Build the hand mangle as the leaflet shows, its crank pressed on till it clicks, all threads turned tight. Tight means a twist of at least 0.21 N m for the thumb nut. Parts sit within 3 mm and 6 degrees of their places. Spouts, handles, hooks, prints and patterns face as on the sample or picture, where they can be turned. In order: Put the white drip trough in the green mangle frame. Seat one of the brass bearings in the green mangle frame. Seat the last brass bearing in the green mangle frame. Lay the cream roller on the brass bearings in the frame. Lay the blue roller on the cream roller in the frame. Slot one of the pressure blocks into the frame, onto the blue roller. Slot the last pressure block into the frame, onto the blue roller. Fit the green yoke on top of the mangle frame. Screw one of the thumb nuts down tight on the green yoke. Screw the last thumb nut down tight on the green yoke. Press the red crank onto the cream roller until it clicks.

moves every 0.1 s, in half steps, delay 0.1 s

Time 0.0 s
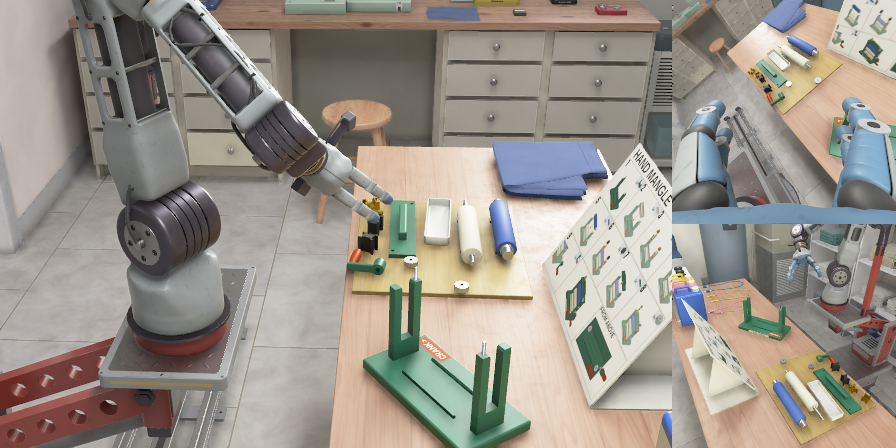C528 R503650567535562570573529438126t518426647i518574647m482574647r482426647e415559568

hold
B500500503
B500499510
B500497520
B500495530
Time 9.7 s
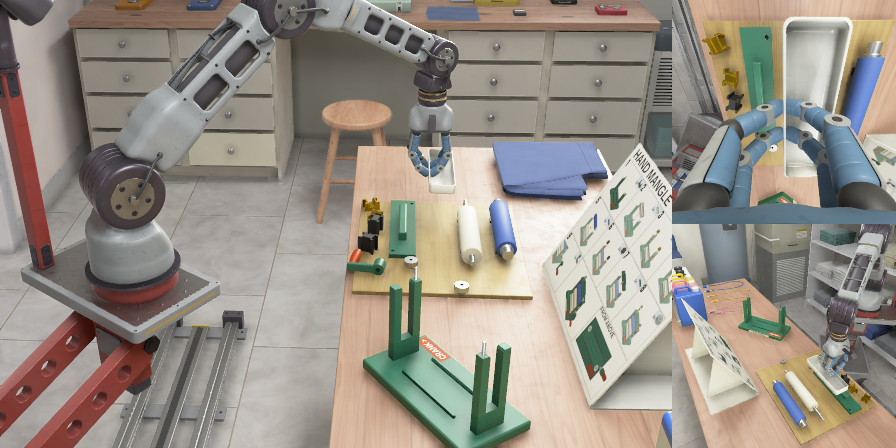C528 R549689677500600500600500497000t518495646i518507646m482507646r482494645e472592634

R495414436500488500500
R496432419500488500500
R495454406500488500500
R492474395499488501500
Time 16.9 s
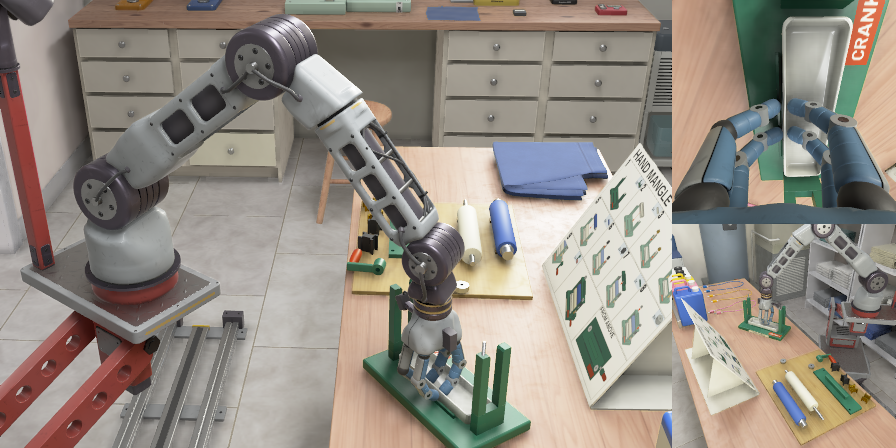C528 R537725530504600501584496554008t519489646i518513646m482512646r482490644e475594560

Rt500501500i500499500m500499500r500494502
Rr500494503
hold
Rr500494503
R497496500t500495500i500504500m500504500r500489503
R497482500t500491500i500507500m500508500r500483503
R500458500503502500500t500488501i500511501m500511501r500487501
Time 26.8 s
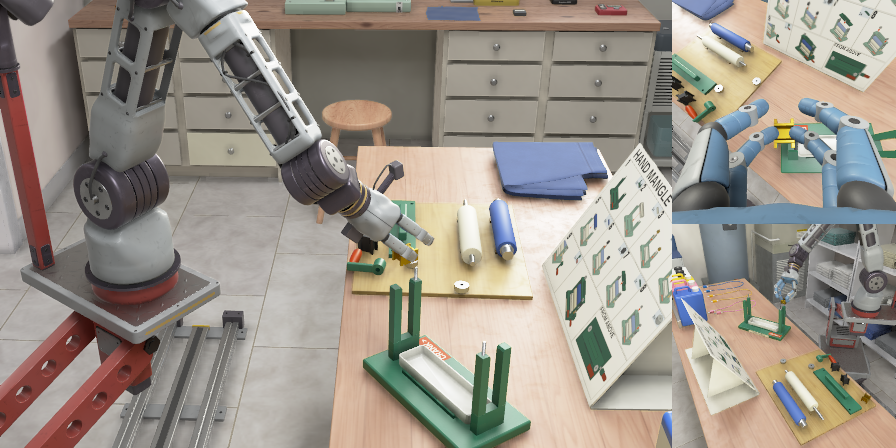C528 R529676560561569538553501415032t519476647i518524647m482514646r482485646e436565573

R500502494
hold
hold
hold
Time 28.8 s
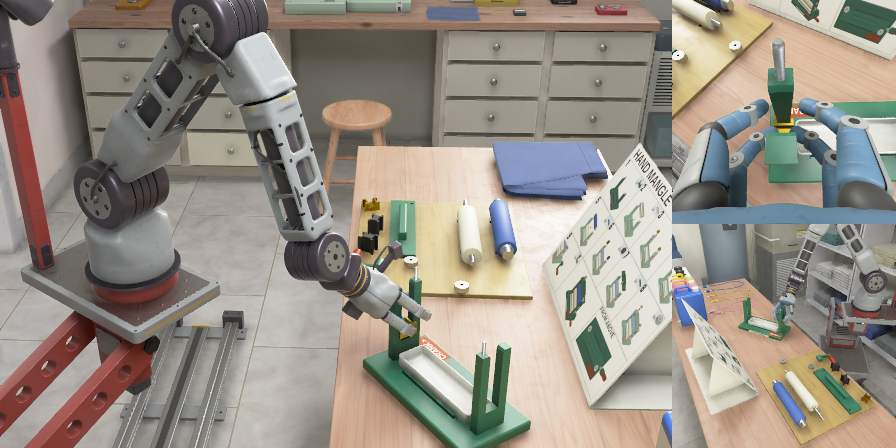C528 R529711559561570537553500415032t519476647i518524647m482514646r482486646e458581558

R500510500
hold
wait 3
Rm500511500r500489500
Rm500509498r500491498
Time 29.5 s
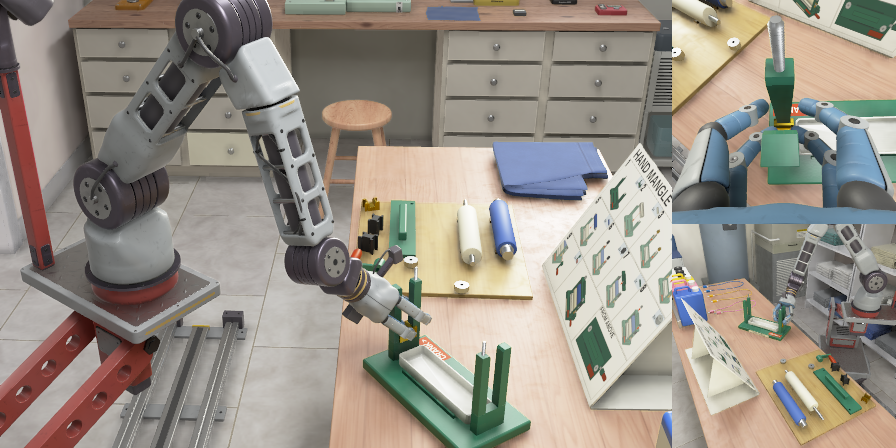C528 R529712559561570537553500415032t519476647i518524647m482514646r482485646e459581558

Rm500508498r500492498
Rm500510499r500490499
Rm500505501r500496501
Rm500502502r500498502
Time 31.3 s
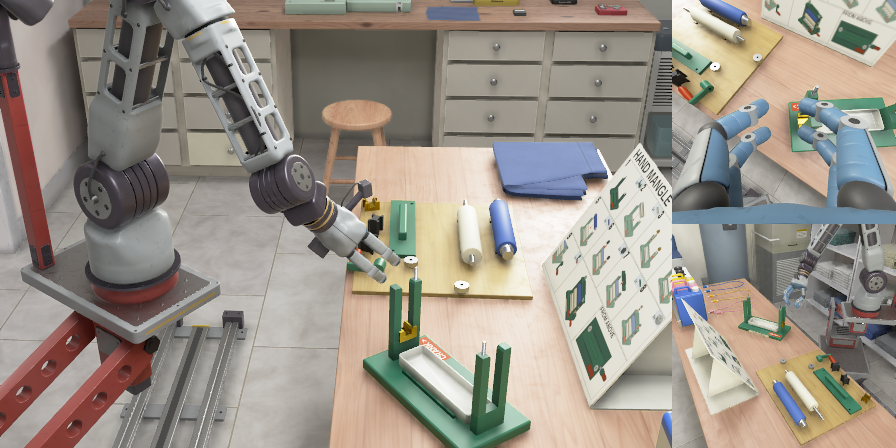C528 R515684570558576530549497413032t519476647i518524647m482525646r482476646e429561580

R495494609494498514500
R498498609492496512500
R499502610493496510500
R498500609491498505500
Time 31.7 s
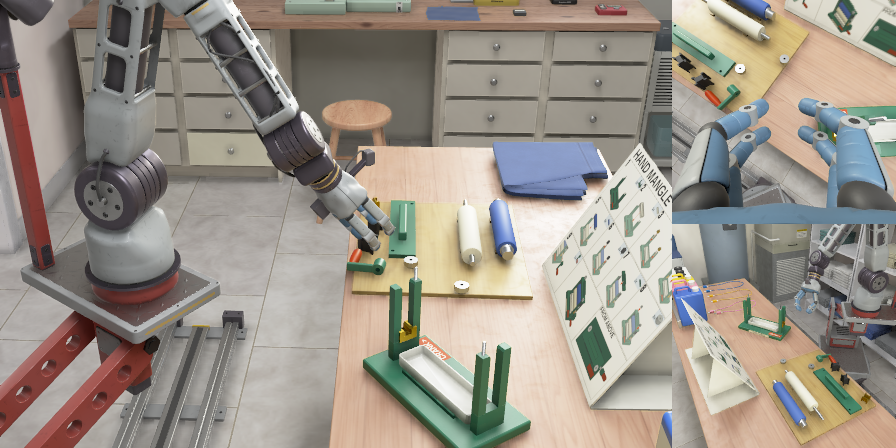C528 R515684596550583526551496414032t519476647i518524647m482525646r482476646e424559591

R498500609493500504500
R498500609493500501500
R498502609493502498500
R496502607494502497500
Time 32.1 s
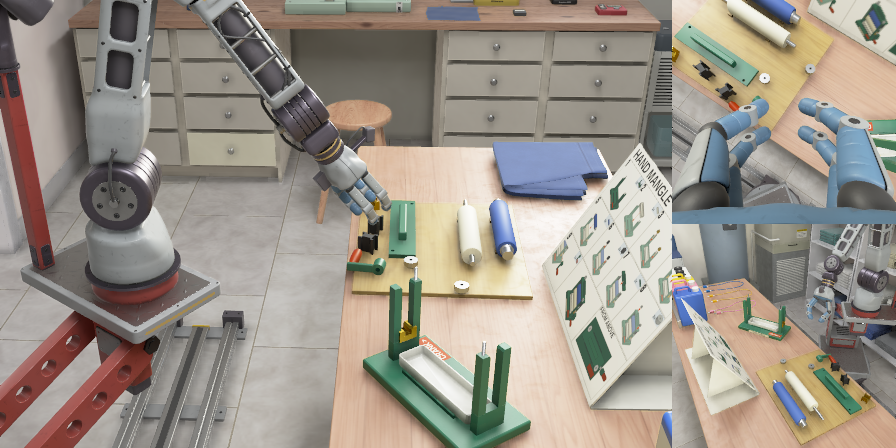C528 R515684617550584520550491414032t519476647i518524647m482525646r482476646e422559598

R496500607496504496500
R498500606499504493500
R498500598500504492500
R498498589502504490500
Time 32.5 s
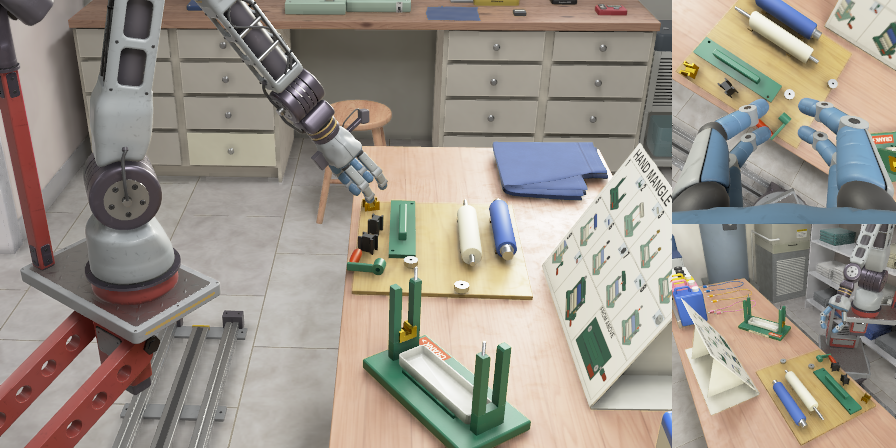C528 R514685642555582516547486413032t519476647i518524647m482525646r482476646e425560605

R498498589505504487500
R498500598508506488500
R498500606509508486500
R495500609512508483500
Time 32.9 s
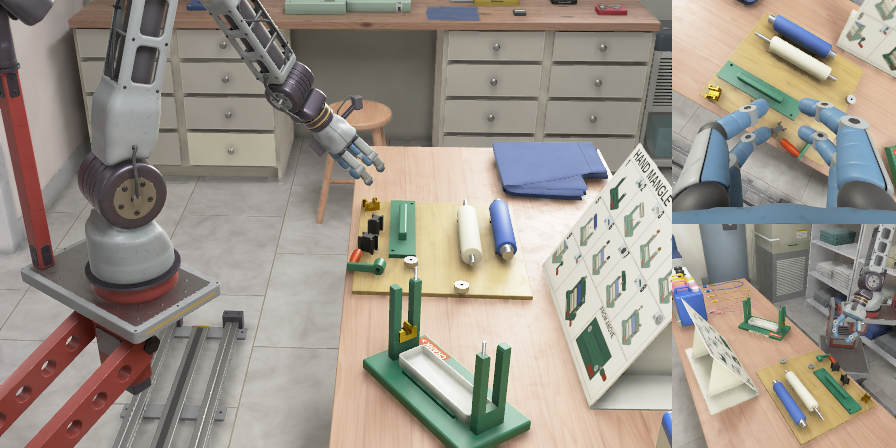C528 R515685661563576517541486410032t519476647i518524647m482525646r482476646e428562615

R496504607515506484500
R499508608516506485500
R499520605516508485500
R498536600515508486500
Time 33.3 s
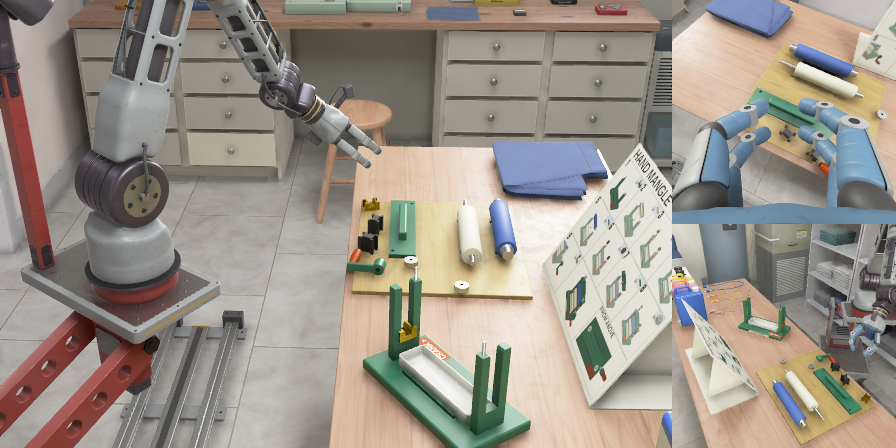C528 R515688687574564521534492406032t519476647i518524647m482525646r482476646e433567630

R500556588515508489500
R502574572512508492500
R502588555510510493500
R503592535507510496500
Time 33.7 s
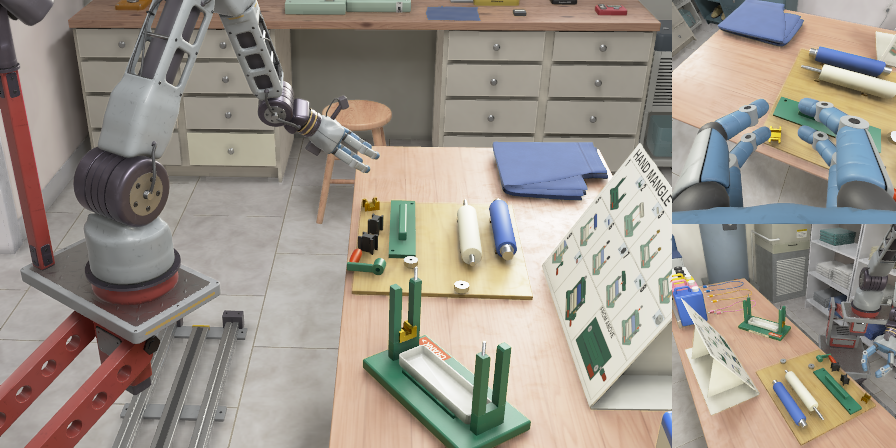C528 R515701701578559521528497404032t519476647i518524647m482525646r482476646e441581651

R502580517506508497500
R503556506503506497500
R501532501
R500514500
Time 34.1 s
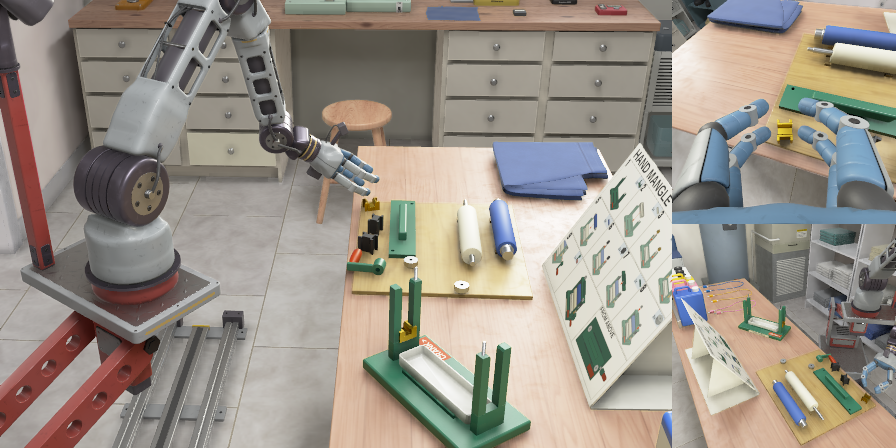C528 R516715703580557519523499403032t519476647i518524647m482525646r482476646e446591661

hold
hold
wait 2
R506510500
R511522500
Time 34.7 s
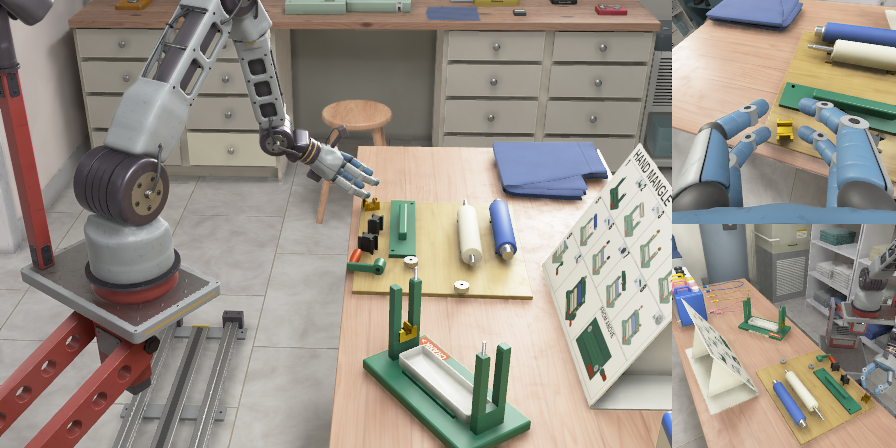C528 R517716703580557519523499403032t519476647i518524647m482525646r482476646e446592662

R517532503
R517534506
R514530503
R510520502
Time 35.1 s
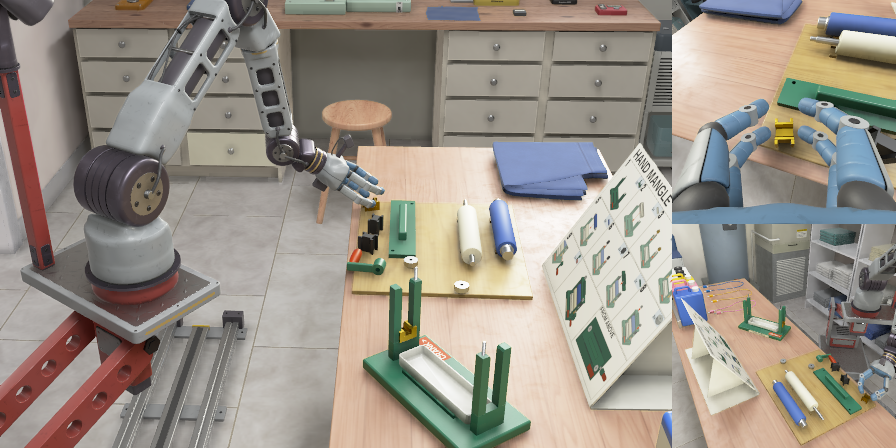C528 R520723704580557519523499403032t519476647i518524647m482525646r482476646e450598665

R504510502
hold
R500500500
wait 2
Rm500490500r500510500
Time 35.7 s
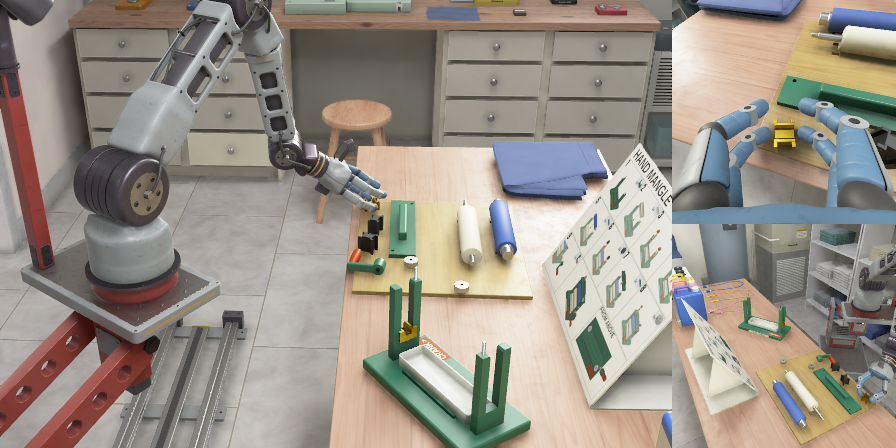C528 R520724704580557519523499403032t519476647i518524647m482524647r482476646e451599666

Rm500486498r500514498
Rm500485497r500514497
Rm500485496r500515496
Rm500484494r500516495
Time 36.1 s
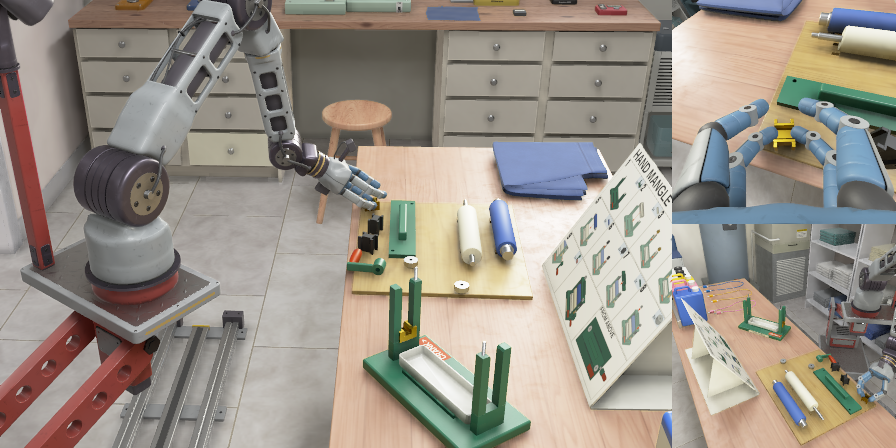C528 R520724704580557519523499403032t519476647i518524647m482514646r482486646e451599666

Rm500484494r500516494
hold
Rm500484493
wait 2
R501488499
R502472493
R507456469498502504500
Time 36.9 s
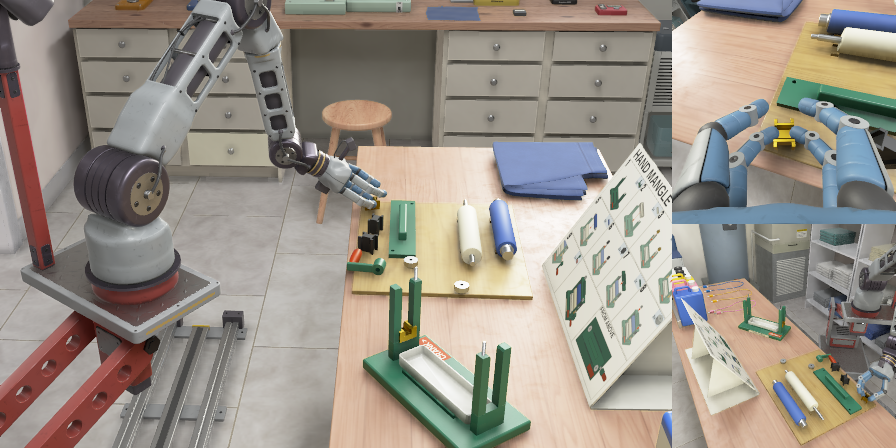C528 R520720703580557518523499403032t519476647i518524647m482514646r482486646e450596664

R513450441494504508500
R518452417491504511500
R522464403488504514500
R522470397490504515500
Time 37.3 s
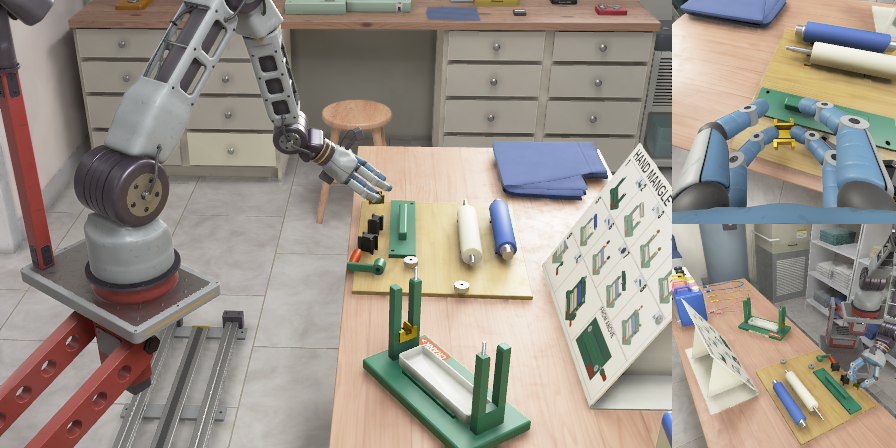C528 R524711684575565512520494402032t519476647i518524647m482514646r482486646e450585650

R522474397491504517500
R523476396492504518500
R523476396492504518500
R523476396495504518500
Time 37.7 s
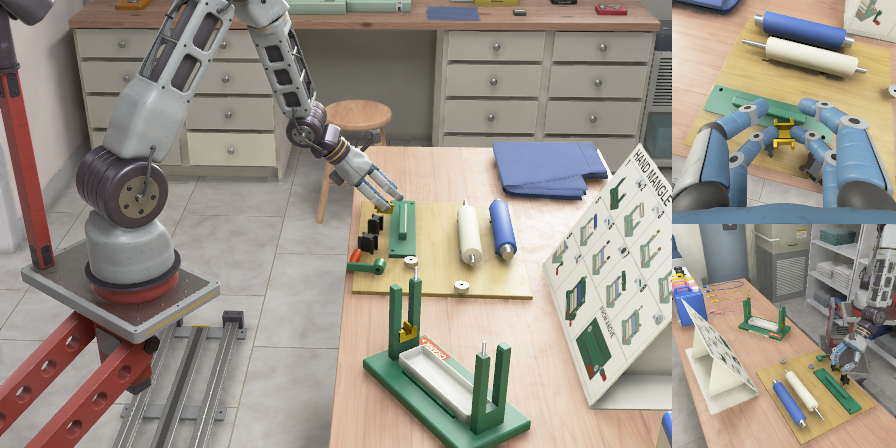C528 R528706661566575506519492402032t519476647i518524647m482514646r482486646e451576633

R523476396497504517500
R523476396500502514500
R523476396502502514500
R522476395502502514500
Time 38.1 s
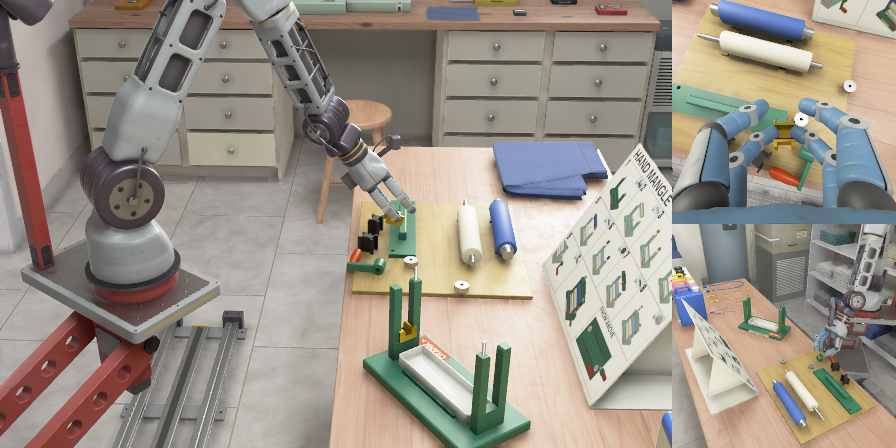C528 R533701638557582506518495402032t519476647i518524647m482514646r482486646e450570617

R523478399502500511500
R518484417503500509500
R512488437503500506500
R509490448503500506500
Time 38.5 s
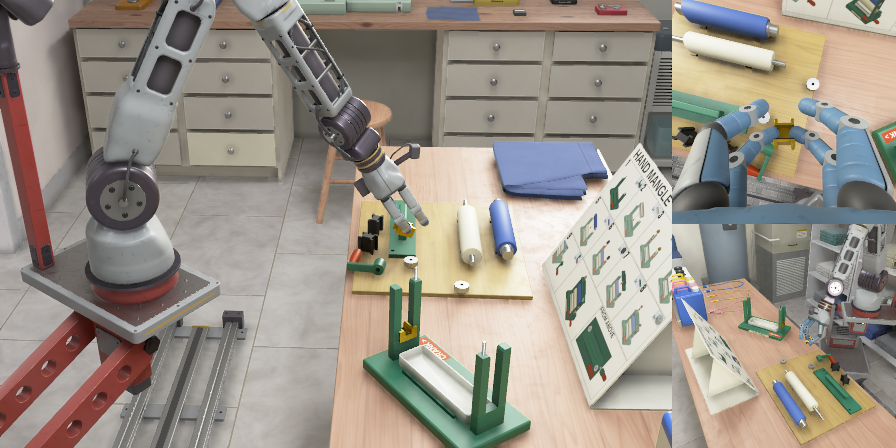C528 R536697623552585508519498402032t519476647i518524647m482514646r482486646e448568606

R510490447504500504500
R517486430506498503500
R520482410508498503500
R520478399510496502500
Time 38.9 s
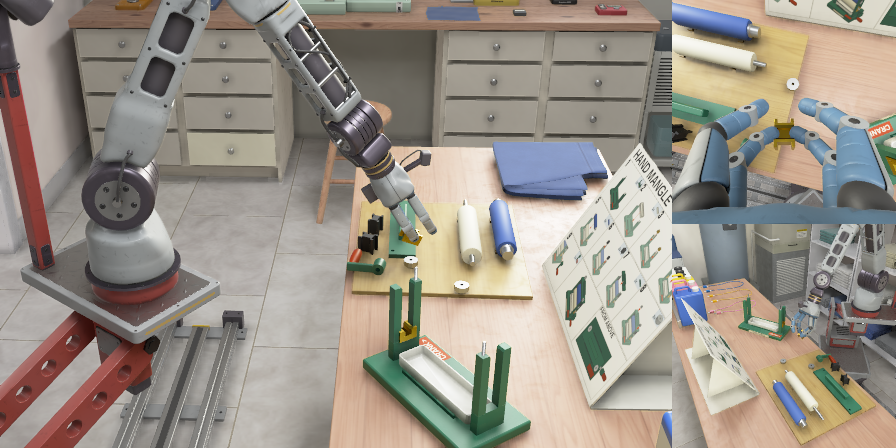C528 R539694607549586512520503402032t519476647i518524647m482514646r482486646e448567597

R521478396510496499500
R522478395511496498500
R524478393510494496500
R522478395509492495500
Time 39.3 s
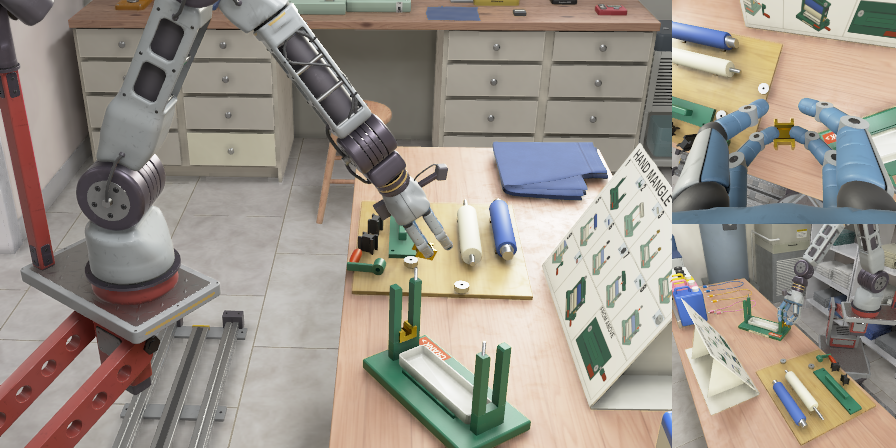C528 R544689581550584523525511404032t519476647i518524647m482514646r482486646e448568586

R522478395509492492500
R522478395508492488500
R521478393506490486500
R522480395505490485500
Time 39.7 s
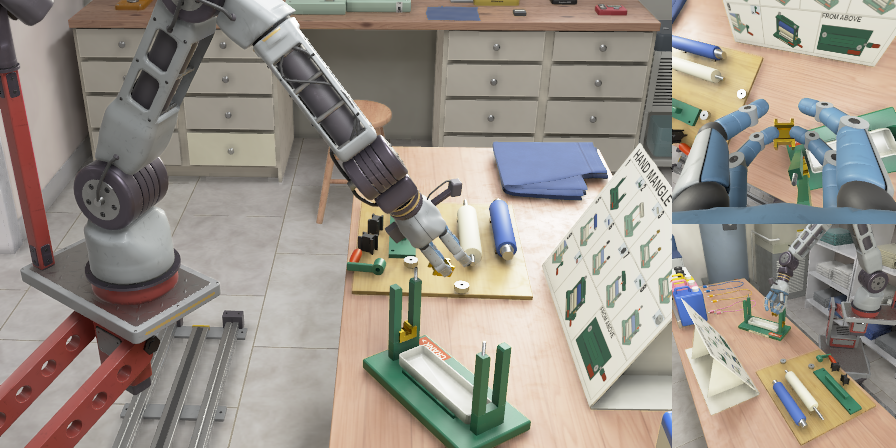C528 R548684558555578531533514407032t519476647i518524647m482514646r482486646e451571573

R522478395505490482500
R521478396504488480500
R519478395501488480500
R522480395499490479500
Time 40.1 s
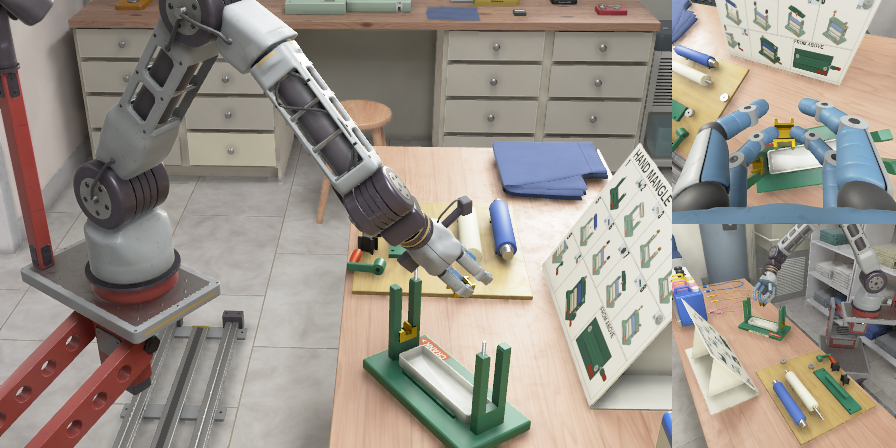C528 R553679536563568537543510410032t519476647i518524647m482514646r482486646e453577559

R522480395499490479500
R520484399496490479500
R519488406495490480500
R514498430496492484500
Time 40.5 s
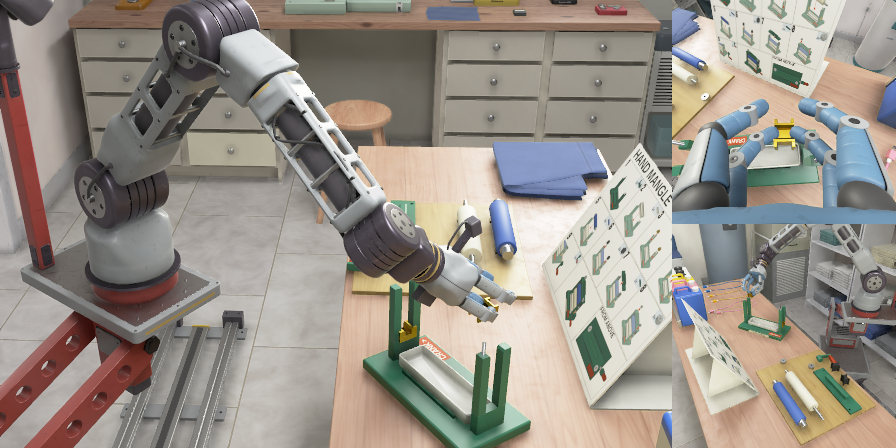C528 R557676514569560541551501414032t519476647i518524647m482514646r482486646e456586546

R509508456499496490500
R505508482499498496500
R502504493
hold
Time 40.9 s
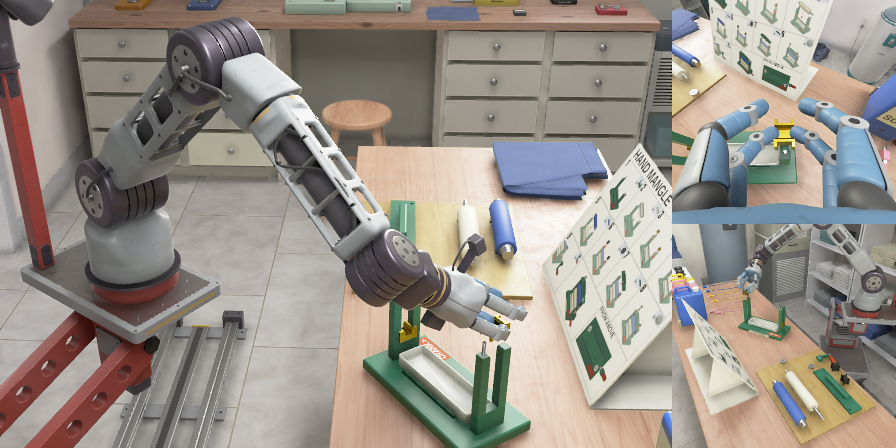C528 R558677511570558542552499415032t519476647i518524647m482514646r482486646e457590541

hold
hold
R500512500
R500524500
R500538500
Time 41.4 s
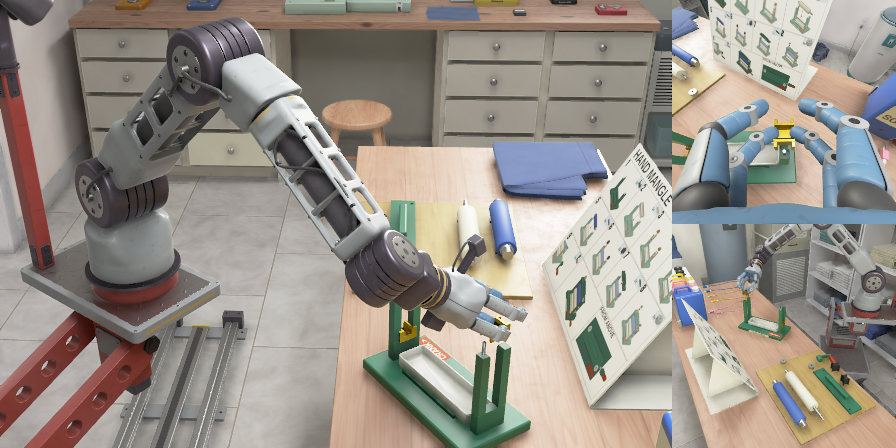C528 R558679510570558542552499414032t519476647i518524647m482514646r482486646e458591541

R499544501
R500550500
R500550500
R499554499
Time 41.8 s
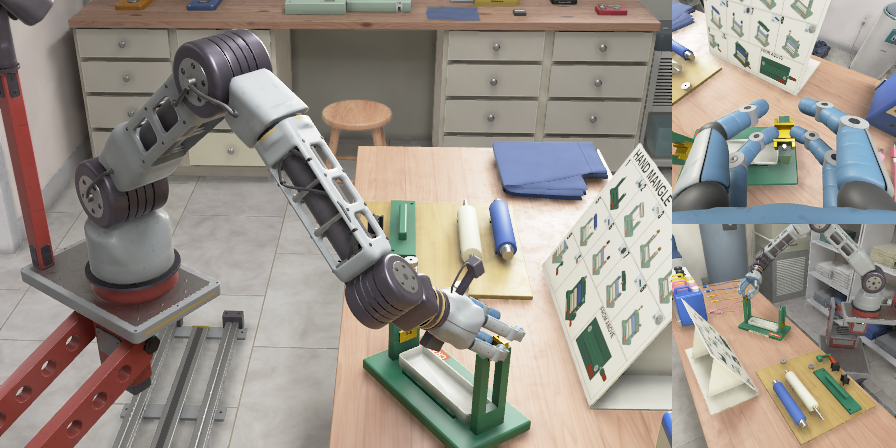C528 R558688511570558542552499415032t519476647i518524647m482514646r482486646e461596538

R499550499
R499550499
R499550499
R500550500
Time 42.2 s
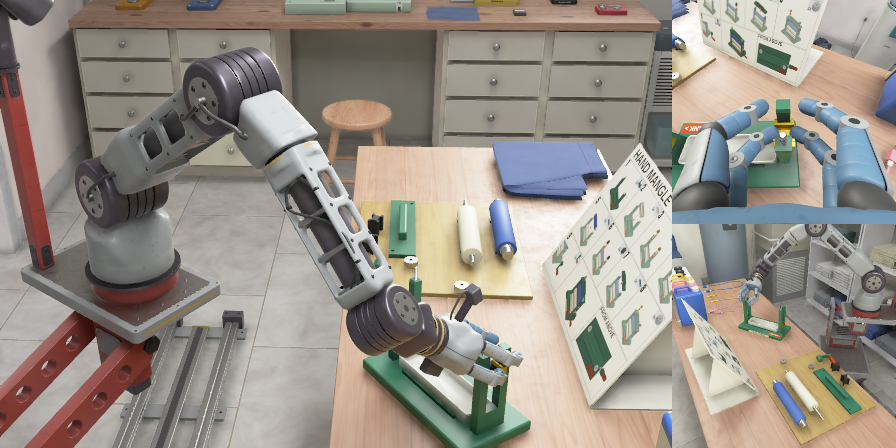C528 R558701511570558542552499415032t519476647i518524647m482514646r482486646e464601535

R500548500
R499540499
R499530499
R500524500
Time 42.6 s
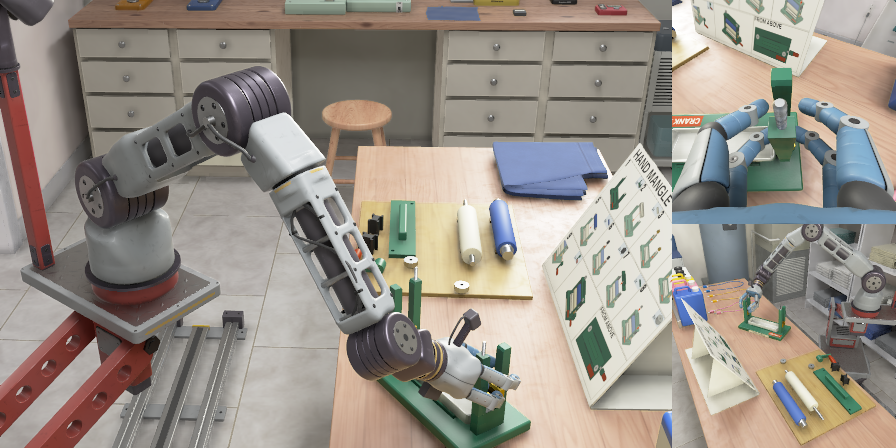C528 R558709511570558542552499415032t519476647i518524647m482514646r482486646e467606532

R500516500
R500508500
hold
hold
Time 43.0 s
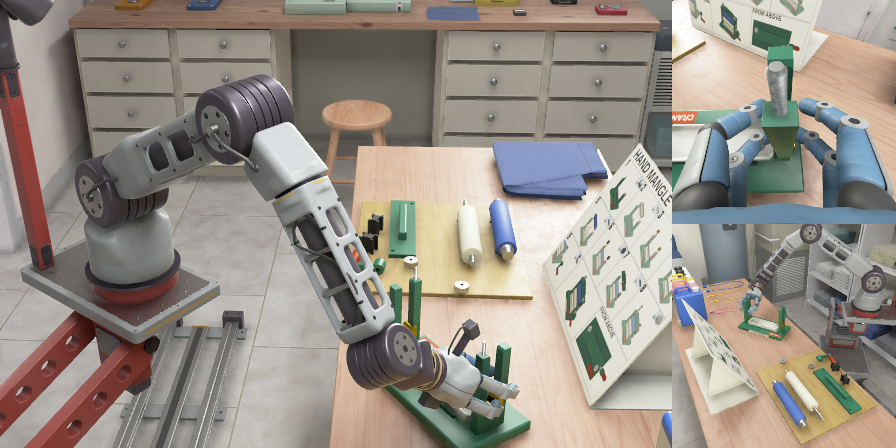C528 R558712511570558542552499415032t519476647i518524647m482514646r482486646e467608532

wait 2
Rm500511500r500489500
Rm500509498r500491498
Rr500492498
Rm500510499r500490499
Rm500504501r500495501
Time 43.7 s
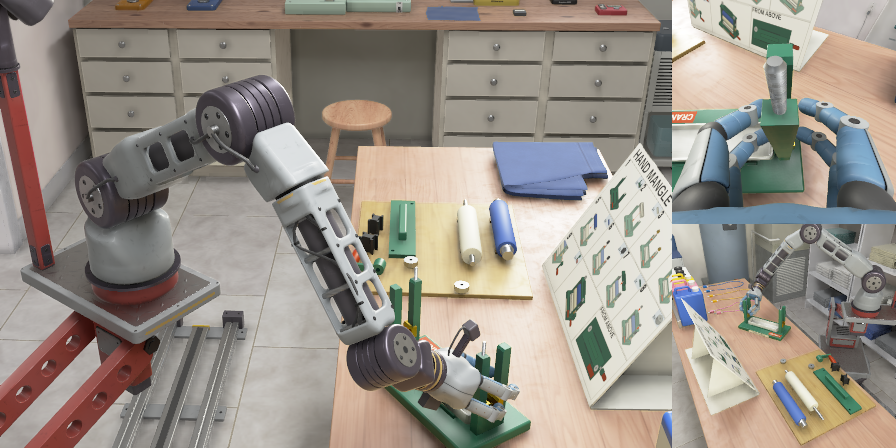C528 R558712511570558542552499415032t519476647i518524647m482523644r482477644e467608532

Rm500502502r500498502
Rm500499502r500502502
Rm500498501
hold
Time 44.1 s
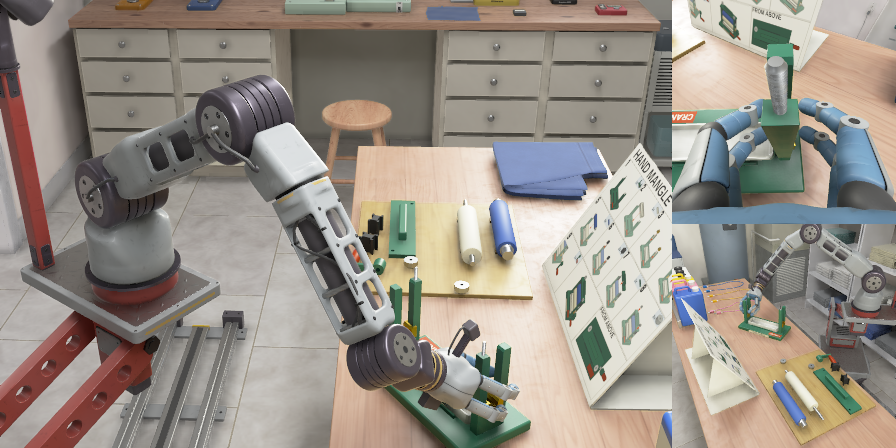C528 R558712511570558542552499415032t519476647i518524647m482525646r482475646e467608532

hold
R500486500t500498500i500502500m500501500r500498500
R500468500t500494500i500506500m500505500r500495500
R499438501t500491500i500509500m500509500r500491500
R499414501
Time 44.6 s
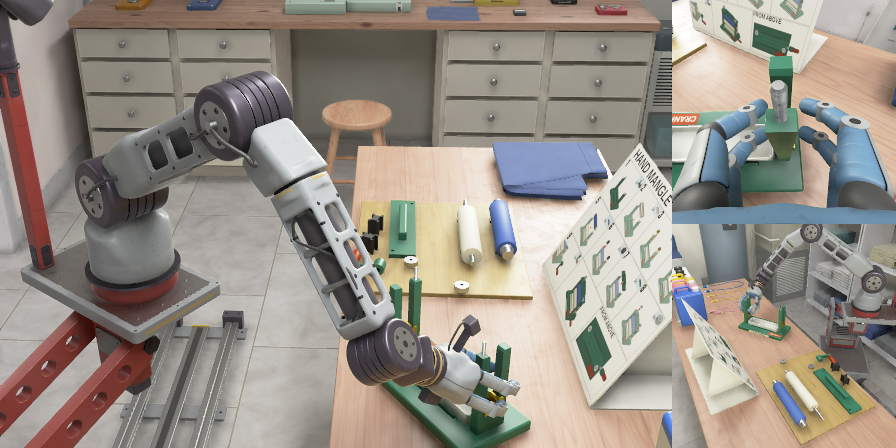C528 R558708511570558542552499415039t519472647i518527647m482527646r482473647e465603534

R500400508498496504500
R502398523496492507500
R503402544493490507500
R505414564491488508500
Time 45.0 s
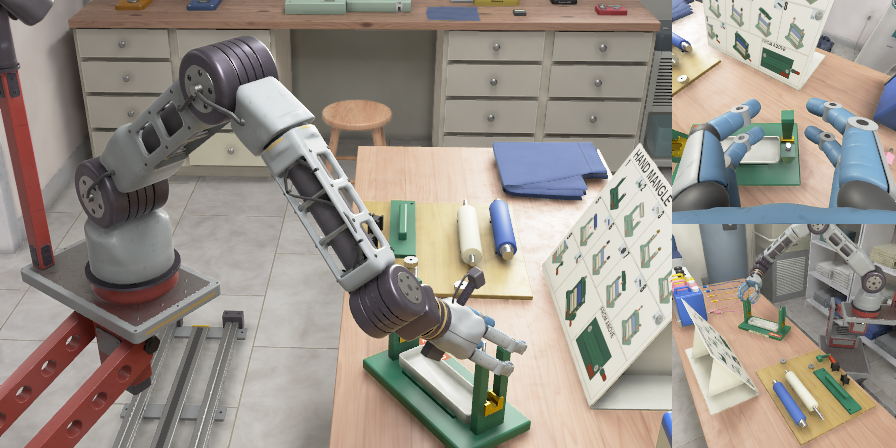C528 R558684516566562543556498417051t519467647i518533647m482533646r482467647e460591543

R507436584491488511500
R508456599491486511500
R508474608490486510500
R508488608487486509500
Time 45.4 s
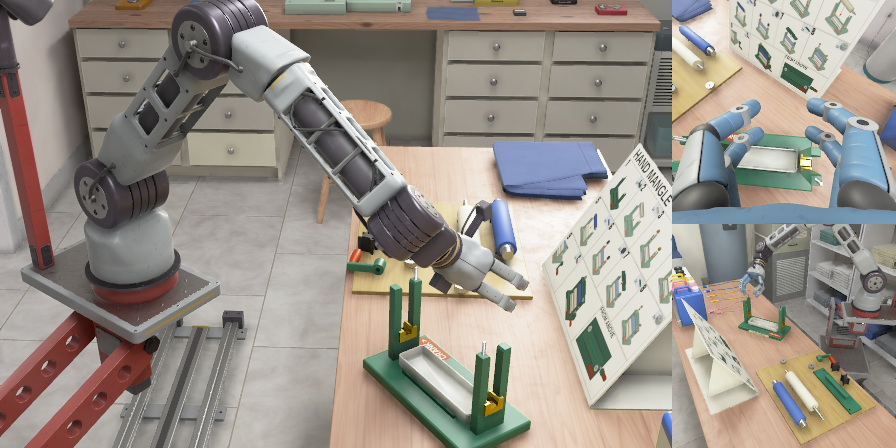C528 R560673536556570544564497423051t519467647i518533647m482533646r482467647e458581557

R507496611487484509500
R507498611488484511500
R509500609487484509500
R509500609487484509500
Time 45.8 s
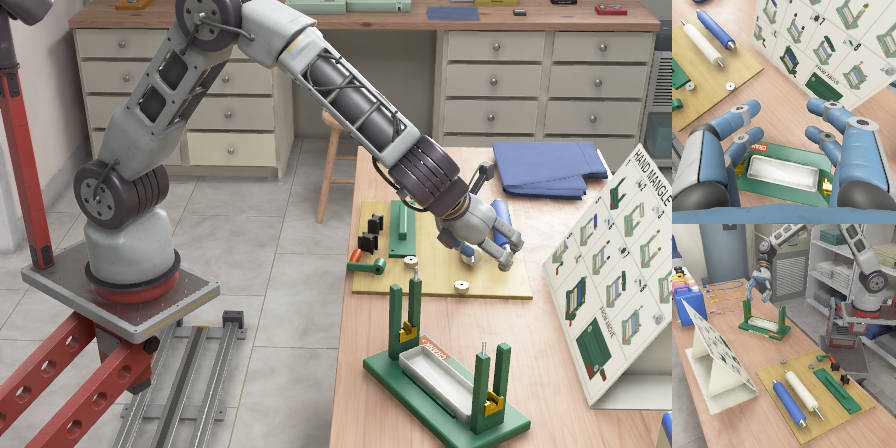C528 R561673557547577543571495430051t519467647i518533647m482533646r482467647e458576569

R507500611485484511500
R507500611484484509500
R507498611484484507500
R507500611484484507500
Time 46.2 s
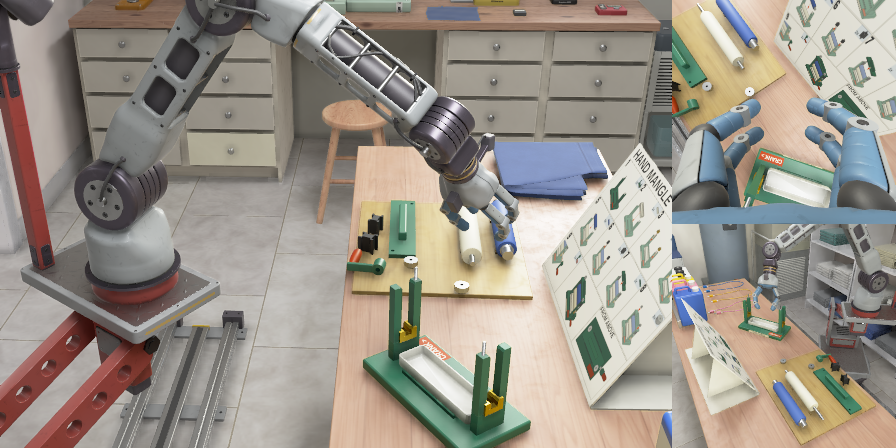C528 R563673581537585539580493440051t519467647i518533647m482533646r482467647e460575582

R507500611483484508500
R507500611483482508500
R509500609484482507500
R507502611483484505500
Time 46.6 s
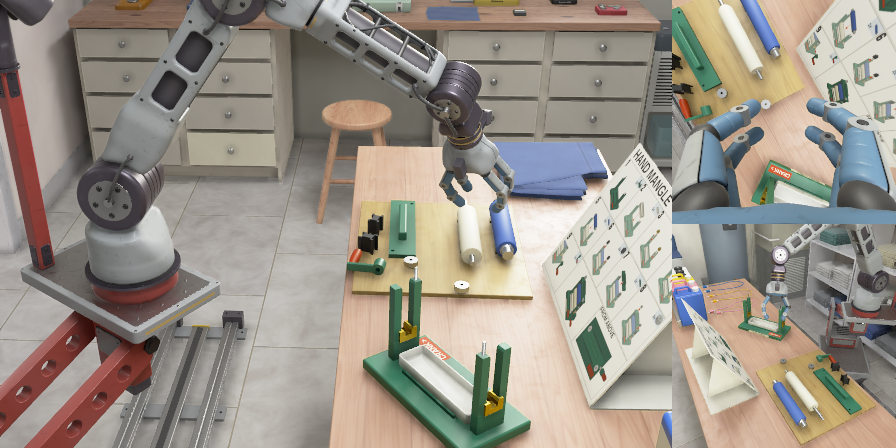C528 R565673606527591531587491452051t519467647i518533647m482533646r482467647e463575593

R507500611483484505500
R507500611484484504500
R509504609484484504500
R508508608483486502500
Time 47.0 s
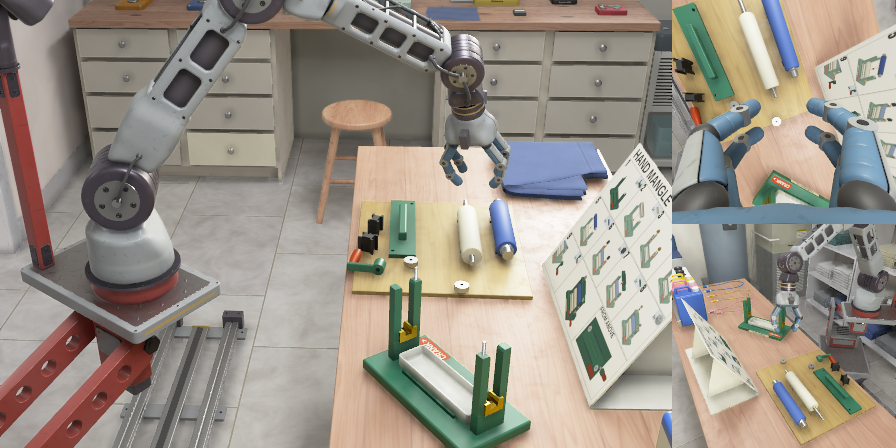C528 R567673630521595522593489464051t519467647i518533647m482533646r482467647e467579606

R508528605484486501500
R507546598484486501500
R506568582484486501500
R505584567486486500500
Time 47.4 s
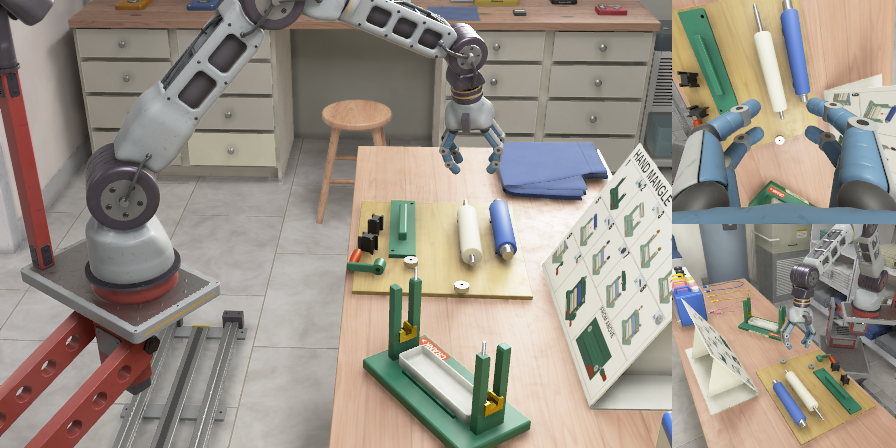C528 R569681651517598512596486476051t519467647i518533647m482533646r482467647e474587619

R504598548486486500500
R503604535487486501500
R504600521489488500500
R501592510490490498500
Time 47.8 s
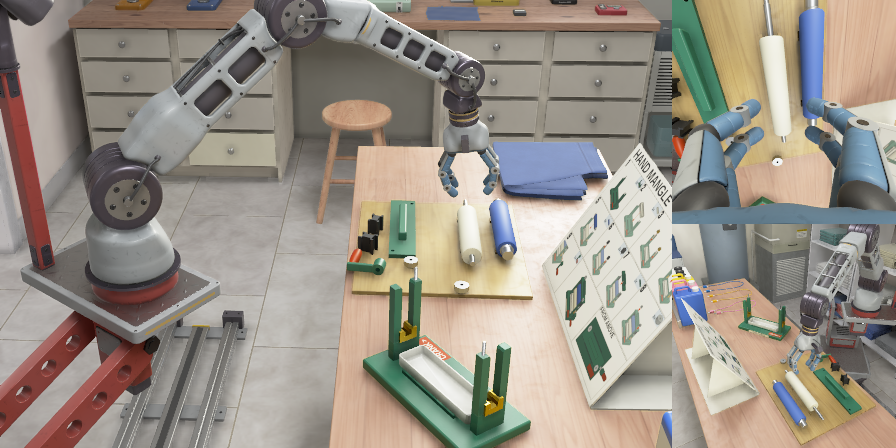C528 R570705661515599503598485489051t519467647i518533647m482533646r482467647e482599628

R500568506493494498500
R500544503496496498500
R500520500
hold
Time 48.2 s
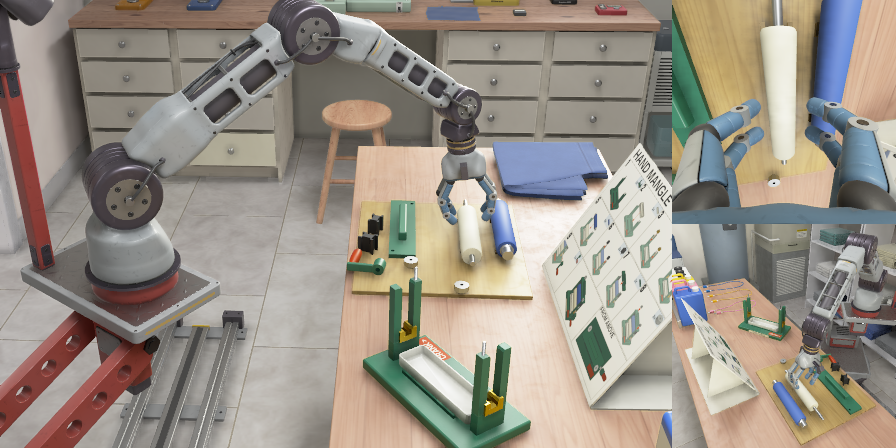C528 R570715662516599499598484493051t519467647i518533647m482533646r482467647e485604631

hold
hold
hold
R501512499
R501524499
